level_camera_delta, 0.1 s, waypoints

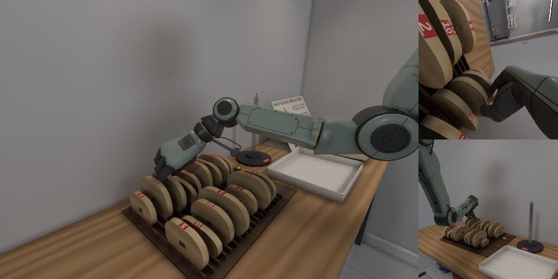R -131 289 534, -47 77 43, -68 0 -74, 11, tips 19 35 149, 21 77 150, 8 52 89, -13 48 79. Camera 416, -1 31 95, 100 2 0

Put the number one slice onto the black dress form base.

R500509499500501500501t500499501i500500500m500500500r500500500
